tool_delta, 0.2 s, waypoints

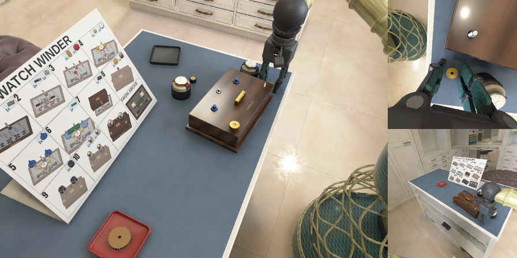R 257 631 741, 0 100 -1, -85 0 52, 36. Base. Camera 653, 2 76 65, 100 -3 0

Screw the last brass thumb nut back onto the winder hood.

R500500500500500500474 B500500500
